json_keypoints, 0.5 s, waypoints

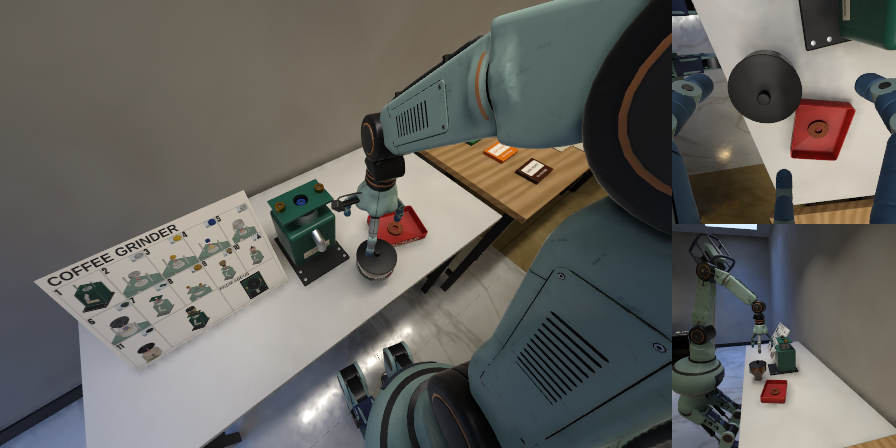R 339 -30 969, 0 0 -100, 86 -50 0, 128, tips 0 -72 147, 62 36 146, -62 36 147. Base. Head -22 53. Camera 44 182 1453, 55 -22 -80, -37 -93 0
{"arm": {"points": [338.8, -29.9, 1089.1, 274.9, 6.6, 968.9, 402.8, -67.6, 969.3], "thumb": [0.0, -71.9, 146.8], "index": [62.4, 35.8, 146.5], "middle": [-62.3, 36.2, 146.9]}, "base": [0.0, 0.0, 0.000], "head": [-0.384, 0.930]}

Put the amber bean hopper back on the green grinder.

{"arm": {"points": [310.3, -45.5, 1014.8, 246.9, -9.4, 894.4, 374.7, -82.6, 895.2], "thumb": [0.0, -71.5, 146.9], "index": [62.7, 36.1, 146.4], "middle": [-62.0, 36.6, 146.7]}, "base": [-0.1, -0.1, 0.000]}
